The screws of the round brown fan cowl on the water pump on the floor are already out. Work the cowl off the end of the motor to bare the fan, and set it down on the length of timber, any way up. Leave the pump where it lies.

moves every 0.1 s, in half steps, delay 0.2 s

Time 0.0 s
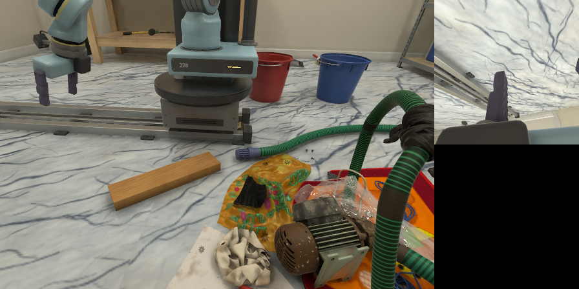C532 R410549389471596502478496402072e440430427

hold
R509504491494502499500
R520510476485504499500
R532516462476506500500
R538520454468508498500
R540520453466510497500
R540516459471508495500
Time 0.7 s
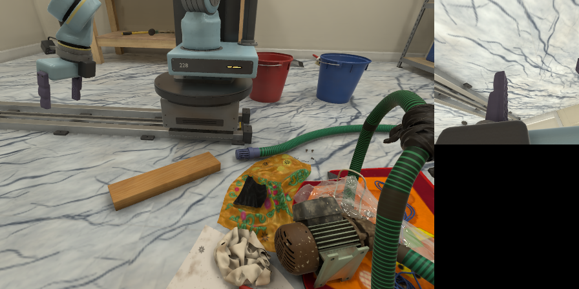C532 R416552381472595487474480406072e447431422

R539514461473508496500
R535514464473508496500e604534445
R544514454469508494500e584538458
R555520444462512491500e578546462
R572526437458514486500
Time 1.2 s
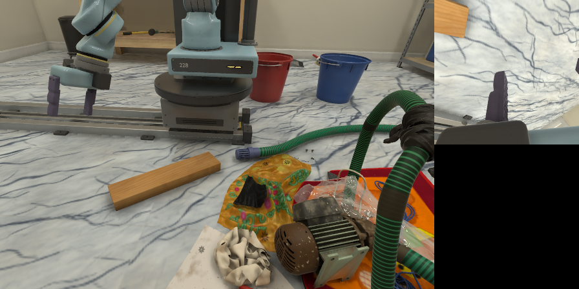C532 R426556370475590464465457417072e474439407

R583528433456516481500
R594532434458516476500
R603534438466518473500
R605532444475518468500
R607532447483516465500
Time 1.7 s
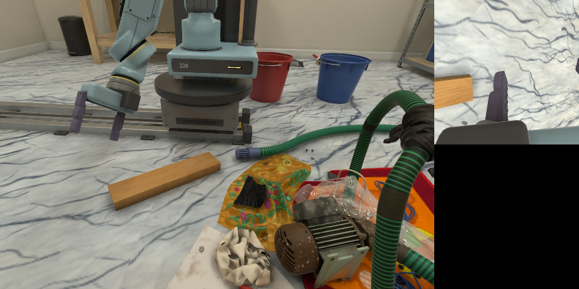C532 R450564353483575436444439443072e489451400

R608534454490516464500
R610532460498516463500
R611532467507516463500
R614530470515516465500
R616530476522514464500
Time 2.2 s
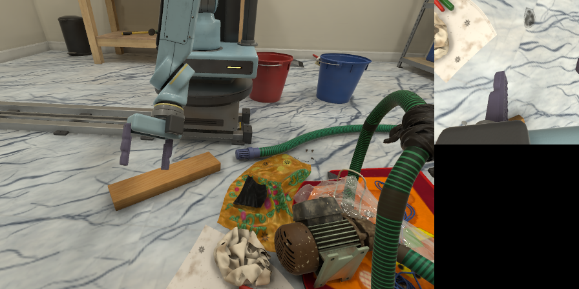C532 R480573341497574433419460458072e493457397

R620532482531514464500
R617530487539512465500
R616528493542508467500
R610526497545506471500
R611524500546504473500
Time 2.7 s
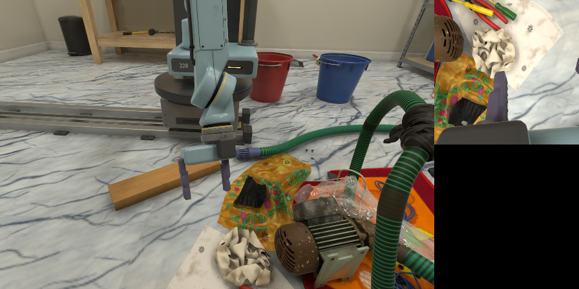C532 R512581336517589458407501463072e490464395

R615526500546504473500
R614534499543504476500
R606538495537502482500
R592540493528500487500
R572536492518500491500
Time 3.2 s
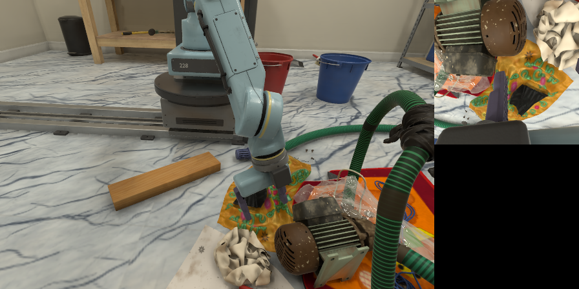C532 R542589336537593494409534475072e493486391

R550530493509500495500
R534520494504500497500
R515510496
hold
R498500499500500500500
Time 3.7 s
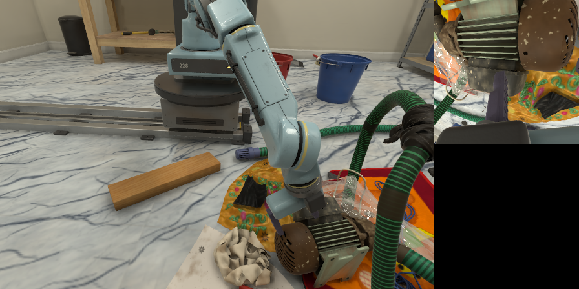C532 R555596334541591502411540478072e503502392

hold
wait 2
R499504497
R496508494
R496510494
R498508495
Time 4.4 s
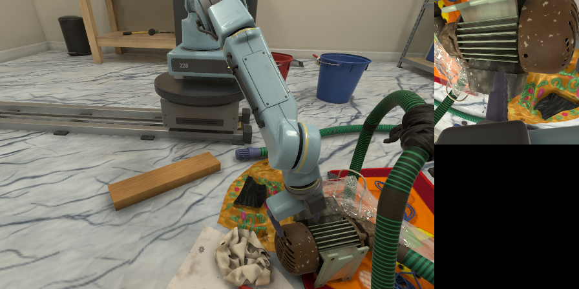C532 R554597333541591502411541478072e503504392

R498508495
R497510496
R497510496
R499512497
R499512497
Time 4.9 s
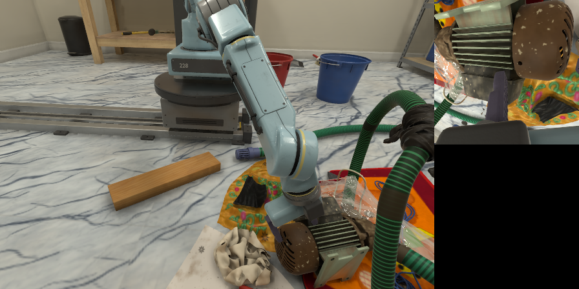C532 R554599332541591502411541478072e503507392

R498512499
R498510499500502500500
R500510500
R502512501
R500510500
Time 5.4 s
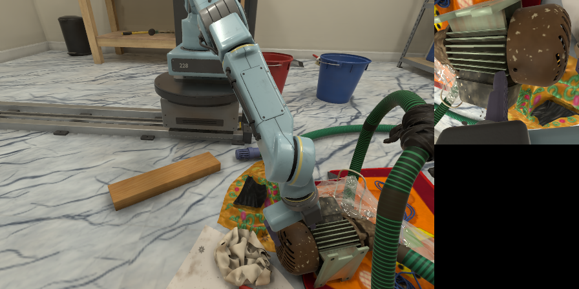C532 R553602332541591502411541479072e504511393

R500508500
R500504500
R500504500
R500504500
R500506500
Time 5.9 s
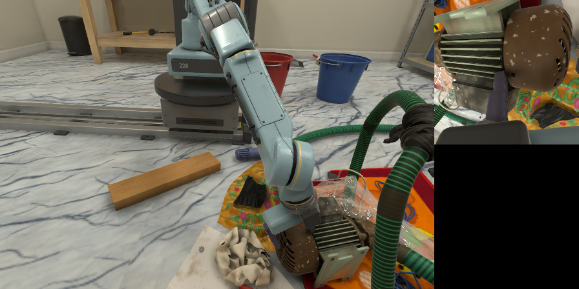C532 R553604332541591502411541479072e505513394

R500506500
R500500500
hold
hold
hold
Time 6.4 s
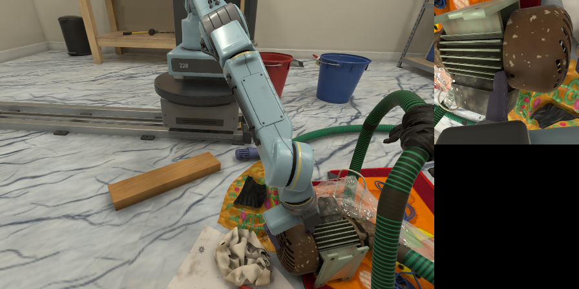C532 R553604332541591502411541479072e505514394

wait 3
R500502500
R500506500
R499512502
R500516504
R500518504
R500518504
R501520507
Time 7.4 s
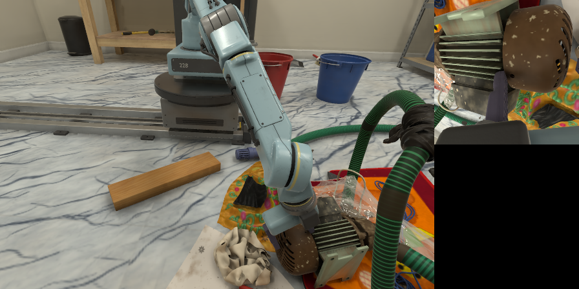C532 R553605332541591502411541479072e505514394

R499520506
hold
R499520506
hold
hold
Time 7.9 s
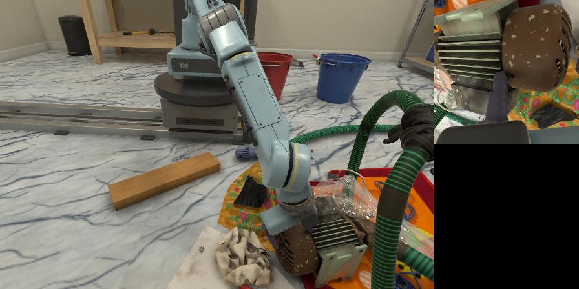C532 R553605332542591502411541479072e504514394

R500518504
hold
hold
hold
hold
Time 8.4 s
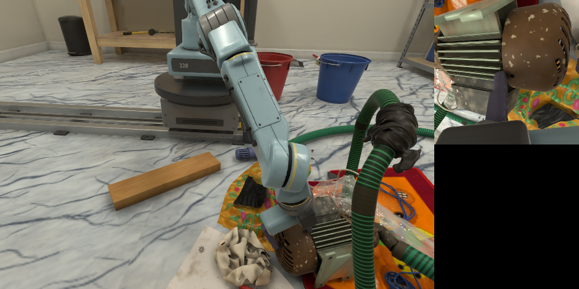C532 R552605333542591502411541479072e504514394

R500518504
R498520504
R497520505
R496520505
hold
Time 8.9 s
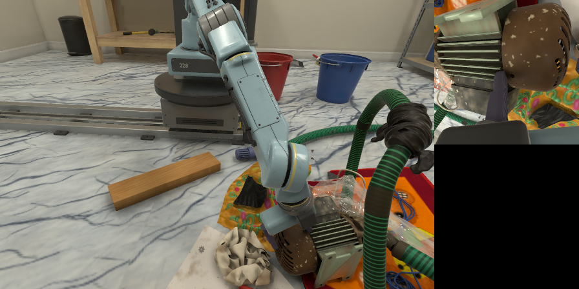C532 R552605333542591502411541479072e503514393

R496520503
R495520502
hold
hold
hold
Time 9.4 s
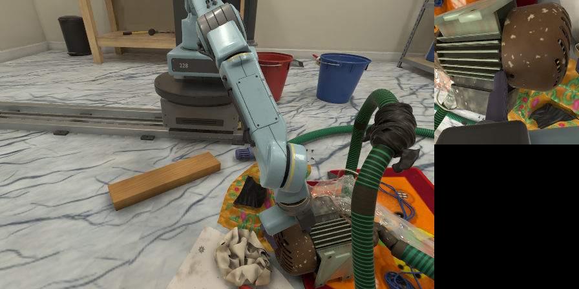C532 R552606333542591502412542479072e503514393

hold
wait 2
R494520504
hold
R491522505
hold
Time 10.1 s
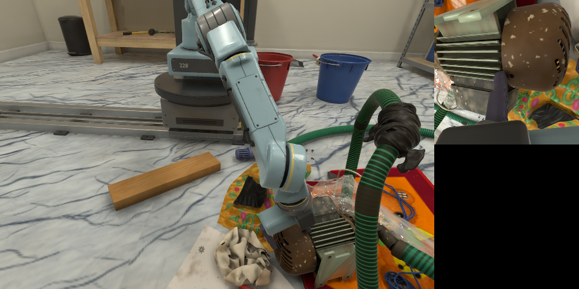C532 R552606333542591502412542479072e503514393

R489520504
hold
R492522503
hold
hold
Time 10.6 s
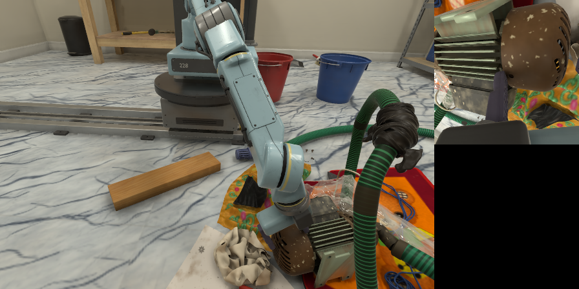C532 R551606333542591502412542479072e502514393

hold
hold
hold
R493520505
R491522505
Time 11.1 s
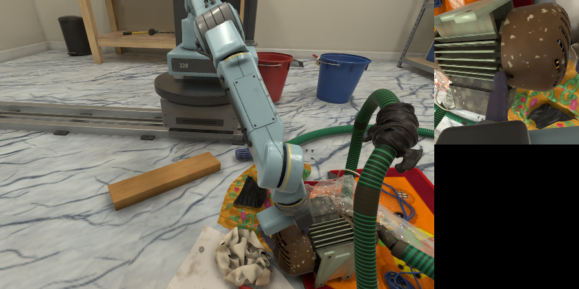C532 R551606333542591502412542479072e502514393

hold
R491522505
hold
R491522505
hold
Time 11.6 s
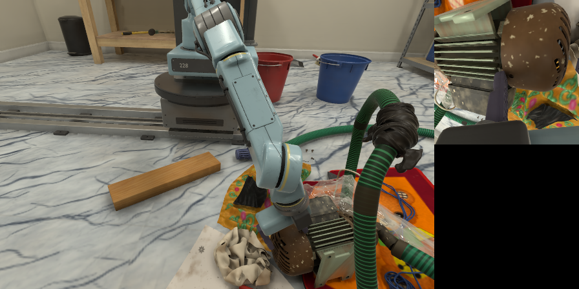C532 R550606332542591502412542479072e501513393

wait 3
R494522504
R491522505
R491522505
hold
hold
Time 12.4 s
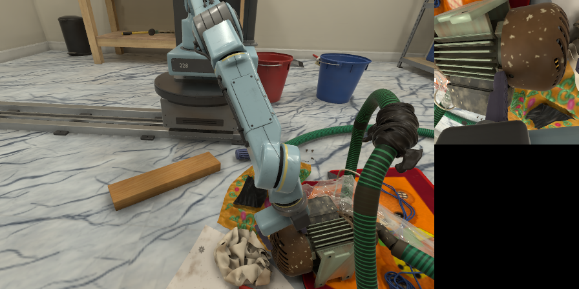C532 R549606332542591502412542479072e501513393

R500506500501500503500
R502508501
R504504500
R505500498
R507496499500498504500
R507494499
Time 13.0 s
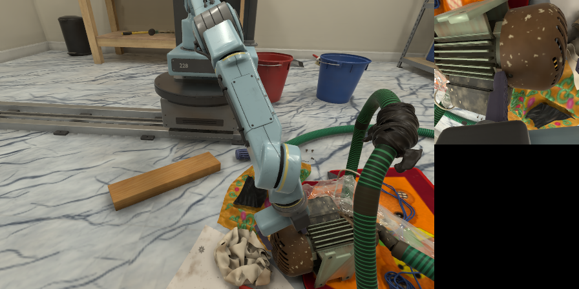C532 R549605332542591502411541479072e501513393

R505494498
hold
hold
hold
hold
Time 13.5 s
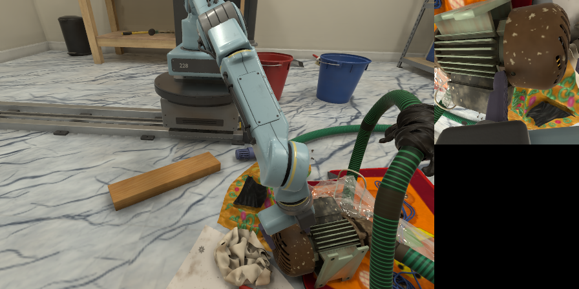C532 R551604332540592502411540478072e504513393

hold
hold
R500500500502500501500
hold
hold
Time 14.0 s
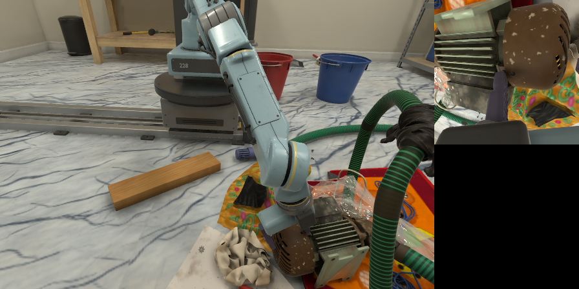C532 R551604332540592503411540478072e504513393

hold
R502502501
R504502502
R505502503
hold
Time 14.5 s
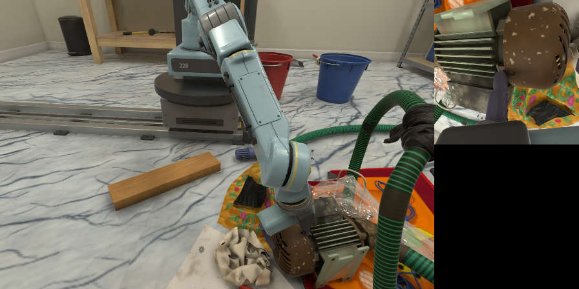C532 R551604332540592503411539479072e504514394

R502502501
R502504501
hold
R500504500
hold
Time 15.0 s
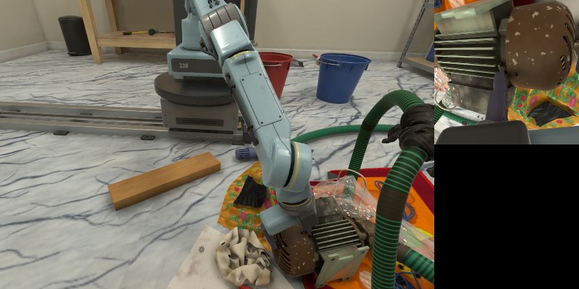C532 R552605332540592503411539479072e505514394

R499504502
R500504500
R500506500
R500500500
hold
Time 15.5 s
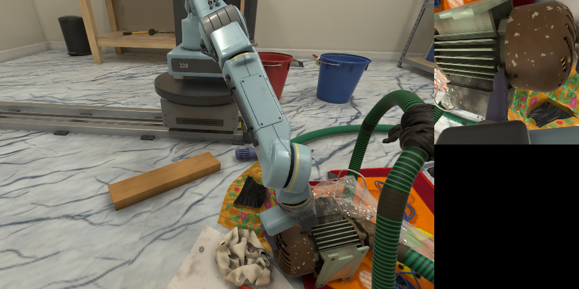C532 R552605332540592503411540479072e505515394

hold
hold
hold
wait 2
R498502499499500497500
R498502499497500496484
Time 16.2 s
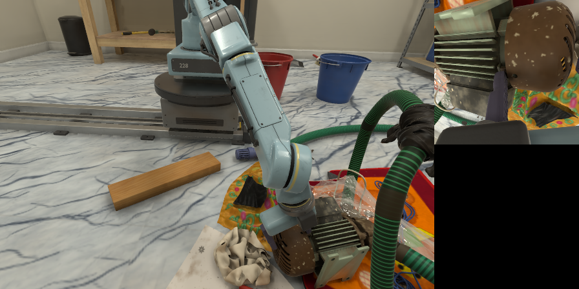C532 R552605332540592503411539479072e505515394

hold
hold
R500502500501500498500
hold
hold
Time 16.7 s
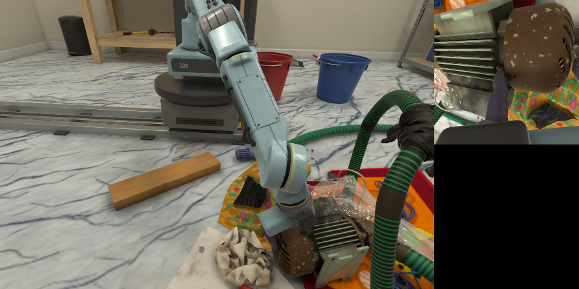C532 R551605332541591502411541478068e503514394

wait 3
R499502502499500497500
hold
R498502499502500496500
R498502499502500496500
hold
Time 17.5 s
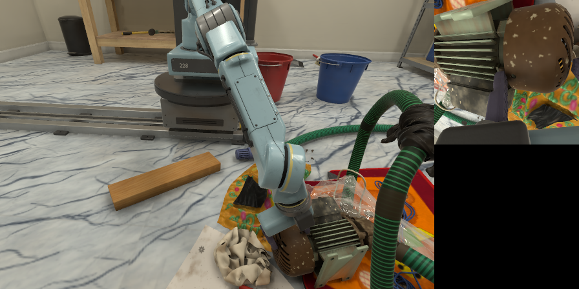C532 R551605332542591502412542478068e503514393

R494502499501500494500
hold
hold
hold
R498502499501500498500
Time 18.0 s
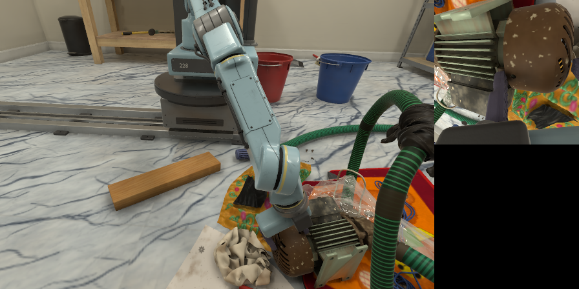C532 R550605332545589502413544478068e501515393

R496502498502500496500
hold
R496502500500500496500
R496502500
hold
hold
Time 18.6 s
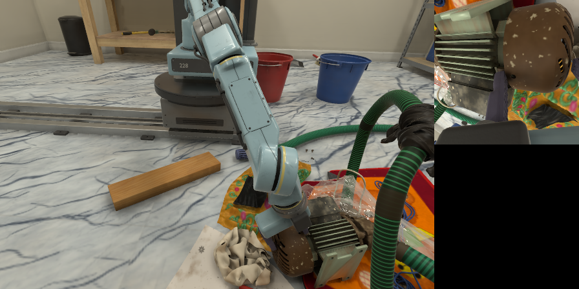C532 R550606332546589503414545478068e500515393

R495500497502500496500
hold
R495500497502500496500
R493500497502500496500
R490500497501502494500
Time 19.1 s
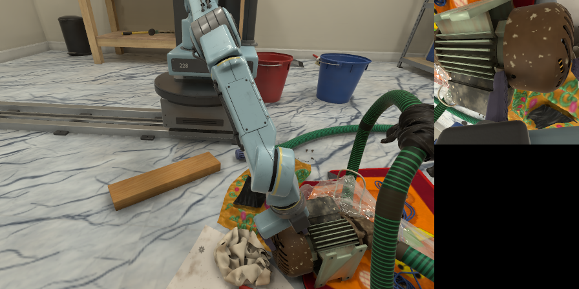C532 R550606332547588503414547478068e500516393

hold
hold
hold
hold
hold
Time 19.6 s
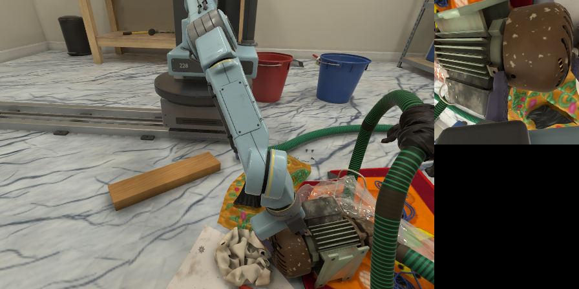C532 R548606332550587503415549479067e498517393

hold
hold
hold
R500498500
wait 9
R496498498
R492498498
R488498497
R487498496
R485498495
R482498496
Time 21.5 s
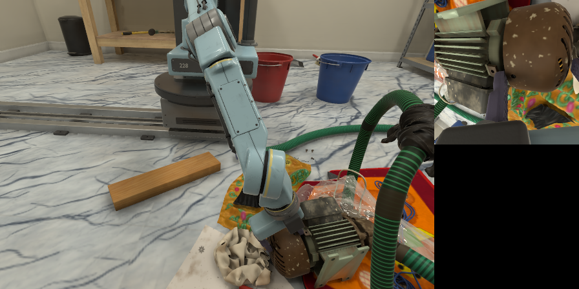C532 R547605331550587503415549479067e497517393

R482498496
R482498496
R486498498
R488498497
R493498497
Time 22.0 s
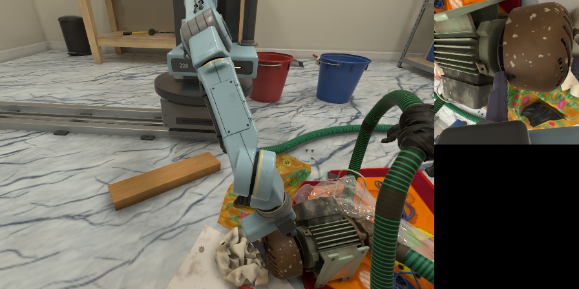C532 R543605330550587503415549479067e495516393

hold
hold
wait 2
R496498500
R492496498
R487492496501498498500
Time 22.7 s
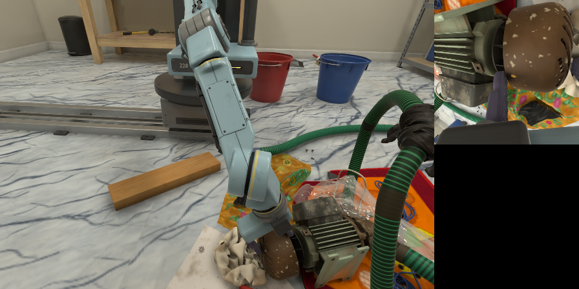C532 R541605330550587503415549479067e493516393

R485488495
R483482494502500496500
R481474498501500494500
R479468497501500494500
R481466493503500495500
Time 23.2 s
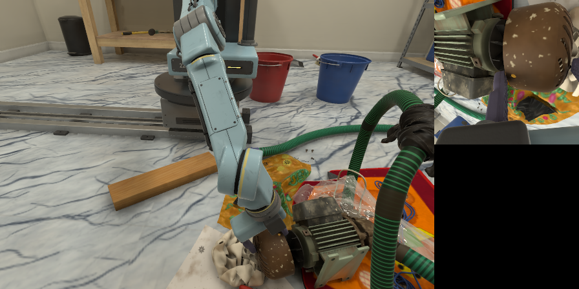C532 R537601329552585504417552479067e489514392

R477462491504500491500
R473458492505498489500
R469454492508500488500
R465454494509502486500
R457454497507502486500
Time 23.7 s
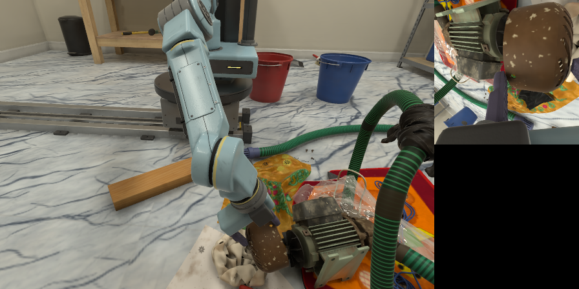C532 R531592327558581508421559481067e484510391

R455460501507502486500
R452462504506504487500
R452464508505504489500
R450466512504506491500
R449474518503506493500
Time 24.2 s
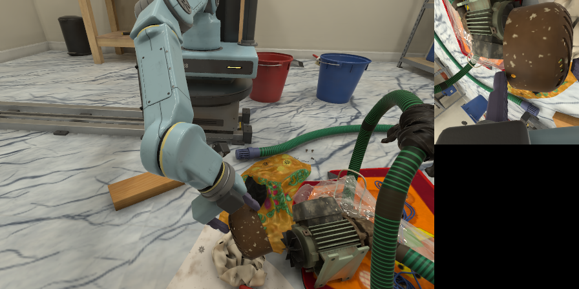C532 R518580327569572511429570488067e470503392

R451478528501506494500
R454480536501508494500
R458482542500508496500
R463484544501508498500
R465486545502508496500
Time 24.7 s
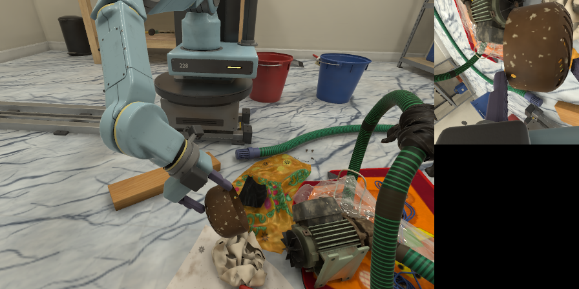C532 R506574334573568507433574493067e455494395

R465488545502508496500
R464488552499508497500
R468488553499510497500
R467492551502510496500
R470494550502510496500
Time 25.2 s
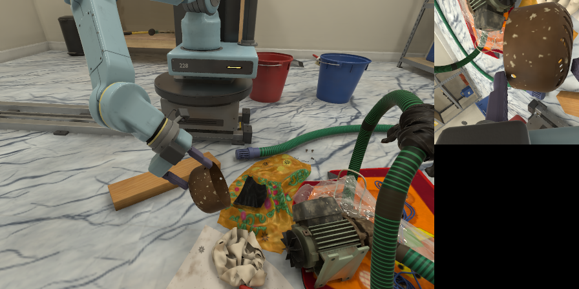C532 R496571347575566501434575498067e439484402

R469496552500508496500
R467498555498508495500
R467500555499510493500
R467504555500510491500
R470508554500508491500
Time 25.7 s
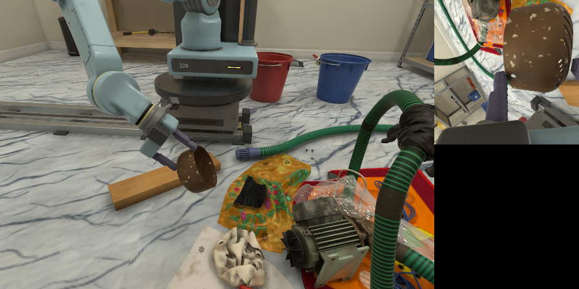C532 R488570361578563494438578504067e424479413

R471510557498508490500
R470512554499508488500
R470516554500508487500
R470520554498506486500
R471520555497506488500
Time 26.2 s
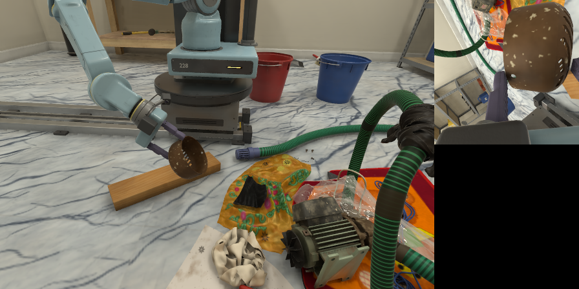C532 R479573376583555487446584509067e408484428

R472522558497506488500
R474522554499506488500
R472524553498506490500
R474524550497504492500
R476528546499504493500
